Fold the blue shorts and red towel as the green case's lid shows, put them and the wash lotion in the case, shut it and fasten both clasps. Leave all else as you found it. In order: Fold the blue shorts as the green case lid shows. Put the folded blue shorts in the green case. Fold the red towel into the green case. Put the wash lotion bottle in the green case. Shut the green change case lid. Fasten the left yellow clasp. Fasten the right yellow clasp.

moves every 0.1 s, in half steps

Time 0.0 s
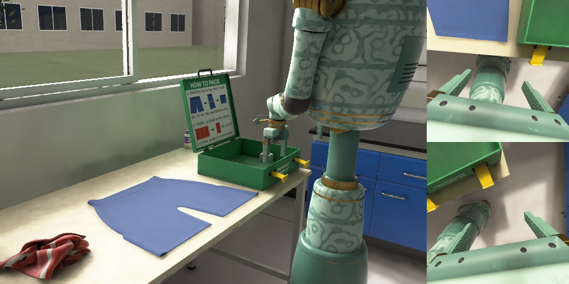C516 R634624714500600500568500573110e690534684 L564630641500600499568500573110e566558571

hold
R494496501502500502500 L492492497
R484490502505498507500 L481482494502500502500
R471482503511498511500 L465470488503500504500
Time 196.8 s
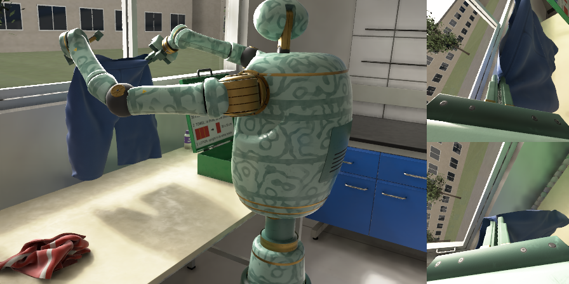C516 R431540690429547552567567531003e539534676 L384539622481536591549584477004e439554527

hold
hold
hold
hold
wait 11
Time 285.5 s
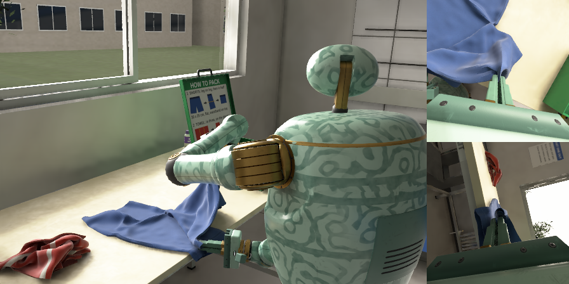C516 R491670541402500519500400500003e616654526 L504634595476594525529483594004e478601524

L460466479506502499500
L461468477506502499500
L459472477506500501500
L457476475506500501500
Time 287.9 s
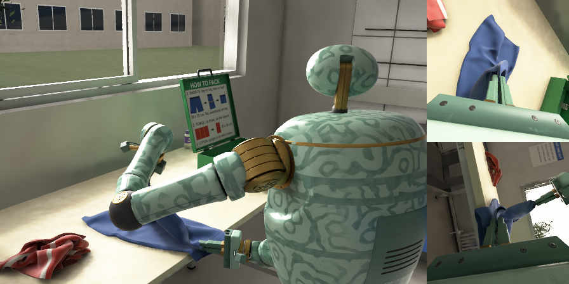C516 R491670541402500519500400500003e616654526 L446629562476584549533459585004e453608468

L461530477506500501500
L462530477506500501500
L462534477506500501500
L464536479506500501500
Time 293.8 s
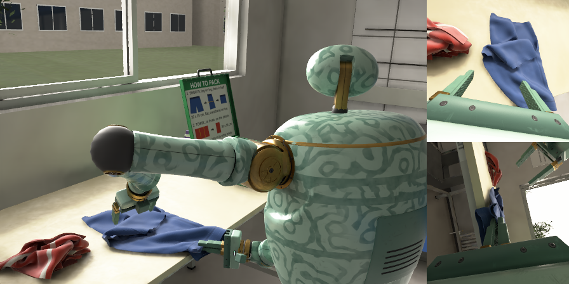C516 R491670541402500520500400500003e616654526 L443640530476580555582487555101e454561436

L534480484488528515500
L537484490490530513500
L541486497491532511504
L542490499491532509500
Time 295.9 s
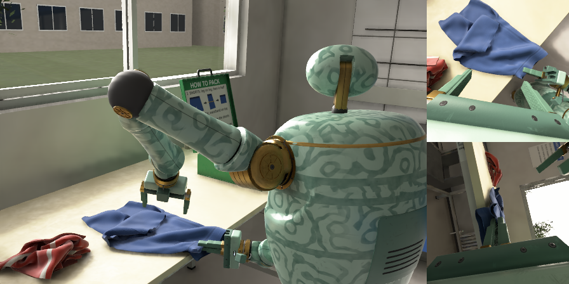C516 R491670541402500519500400500003e616654526 L467633527493587549599513491109e460536448

R510498517500506500500 L506498521500504500500 B498500511
R510500519500506500500 L507500525500506500500 B498500513
R511500522500506500500 L509500525500506500500 B498500515
R513500526500506500500 L509498529500506500500 B498499517
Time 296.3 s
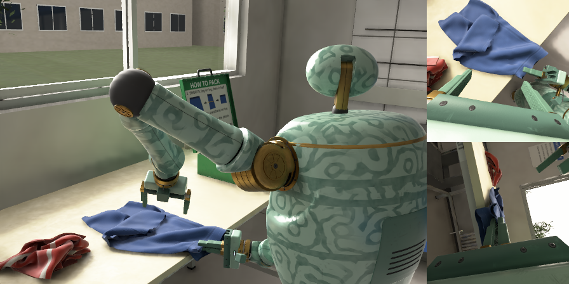C516 R491670541402500520500400500003e616655526 L467633527493587548599513491109e461536449

R515500528500508500500 L510498533502508500500 B498499518
R516498530502510500500 L514498536502508500500 B498500519
R515498528502510500500 L512498536500508500500 B498500520
R514500530500508500500 L510498537500508500500 B497500522
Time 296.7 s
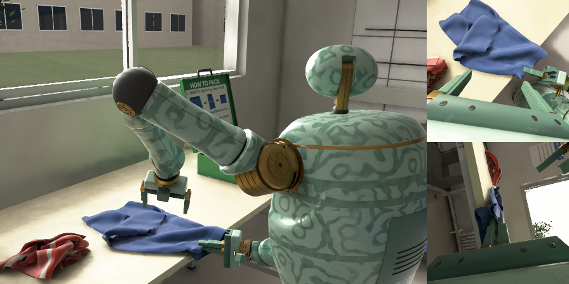C516 R491670542402500520500400500003e617655526 L467633528493587549599513491109e462535449

R518500534500508500500 L513498542500510500500 B497500523
R520498535500510500500 L515498542500510500500 B497499523
R518498534500510500500 L513498544502510500500 B497499523
R518500536500510500500 L513498544502510500500 B497500524
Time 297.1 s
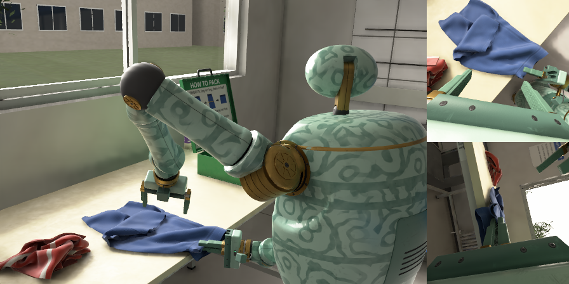C516 R492670542402500520500400500003e617655526 L467633528493587548599513491109e466533451

R518498536500510500500 L513498542500510500500 B497500525
R518498536500510500500 L513500542500510500500 B497500525
R520500537500512500500 L515498544500510500500 B497499524
R518500536500512500500 L513498544500510500500e501504538 B497499524
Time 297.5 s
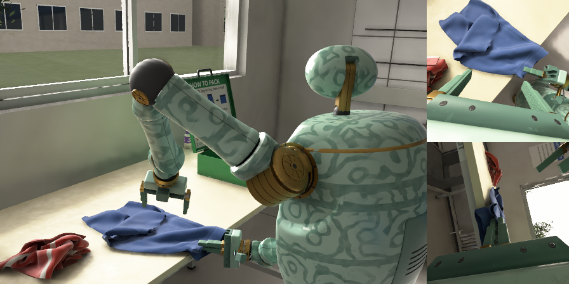C516 R491670541402501519500400500003e617655526 L467633527493587548599513491109e471531453

R518498534500510500500 L513498544502510500500e489518523 B497500524
R516500532500508500500 L511500540502508500500e486524516 B497500523
R516498532502510502500e511502509 L511498540500508500500e486524516 B498500523
R518500534500510502500 L513498540500508500500e486524514 B498500522
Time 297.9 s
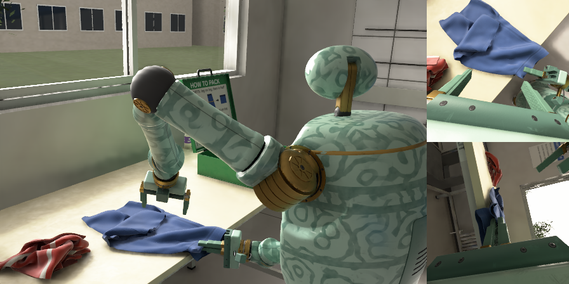C516 R491670541402500520500400500003e617656527 L467633527493587548599513492109e471535448

R514498532500508500500 L512498538500508500500e486522512 B497499520
R515500526500508500500 L510500533502508500500e488522515 B497499519
R515498524500508500500 L510498531502508500500e488522513 B498500518
R513500526500506500500 L510498529500508500500e489522511 B498500517
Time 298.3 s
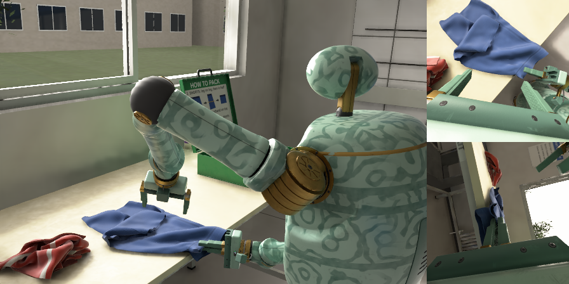C516 R492670541402500520500400500003e617655528 L467633527493587549599513491109e471539444

R509500523500506500500 L507498527500506500500e491520511 B498500515
R510500519500506500500 L509500525500504500500e491520509 B499500514
R508498517 L507498521502504500500e491518505 B499500512
R506498515502504500500 L504500517500504500500e493514505 B499500510
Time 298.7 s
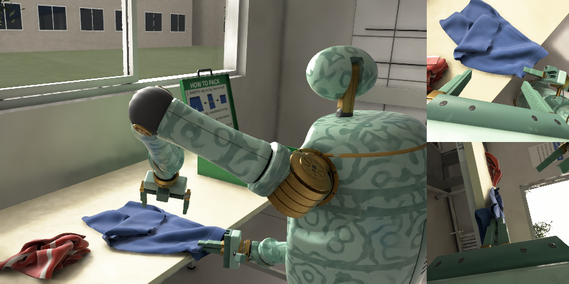C516 R491670541402500519500400501003e617656528 L467633527493587549599513492109e471544441

R507498511502504500500 L504498513500504500500e495510505 B499500508
R507500507 L505498511e496510503 B499500506
R503500506500502500500 L503498506 B499500504
hold
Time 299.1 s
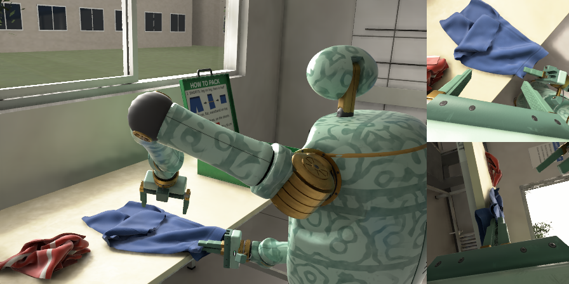C516 R491670541402500519500400500003e617655529 L467633527493587549599513492109e471546439

L500500502
hold
hold
hold
Le497506494
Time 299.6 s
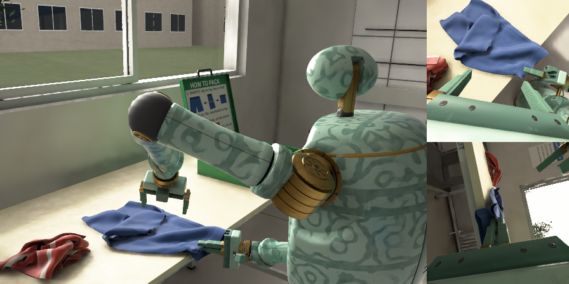C516 R491670541402500520500400500003e616655528 L467633527493587549599513492109e471546439

Le488528482
L502500500e481548474
Le480558469
Le483556476
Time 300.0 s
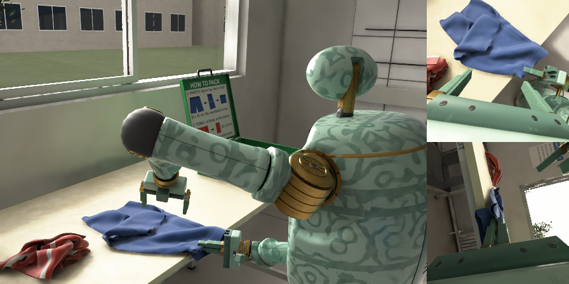C516 R491670541402500520500400500003e617655528 L467633527493587549599513492109e468554435

Le489558478
L500498500e492544487
Le495524489
hold
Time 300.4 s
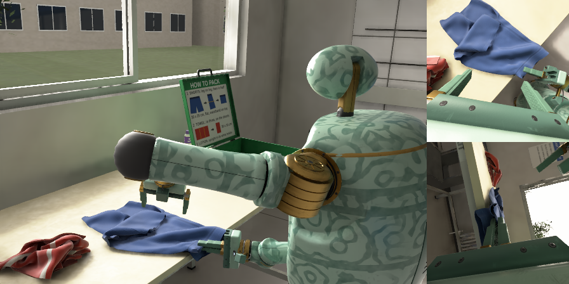C516 R491670541402500520500400500003e616655529 L467633527493587549599513492109e466563431

hold
hold
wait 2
L496498498
L489494491502500502500
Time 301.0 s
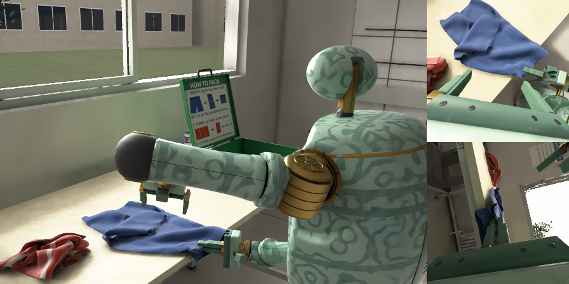C516 R491670541402500520500400500003e617655528 L467633527493587549599513492109e466563431

L478488481503500504500e505484478
L469482470505500507500e510480465
L461474459507498509500e512476449
L454470450509498509500e516480437
